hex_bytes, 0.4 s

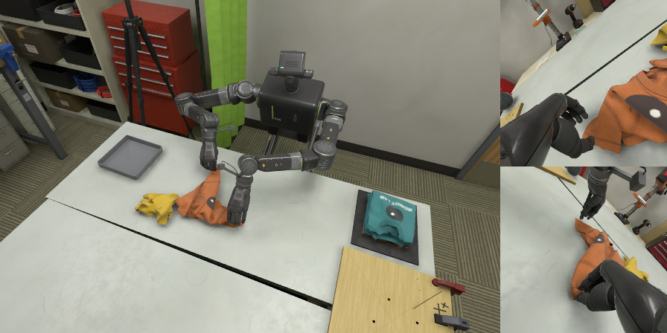R -146 994 918, 0 100 0, 2 0 -100, 0, tips 15 42 125, 19 55 126, 5 47 126, -13 47 122, -27 49 110. L -38 974 644, 0 100 0, 30 0 95, 34, tips 15 -22 125, 21 -71 126, 4 -71 125, -12 -72 122, -27 -74 109. Base. Camera 1026, 2 73 68, 100 -2 0

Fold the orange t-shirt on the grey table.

800800800800800800FFF8008008008008008008008008008008008008008008008188138E4800800800A4E800800800800800800800800800800800800800800800800800800
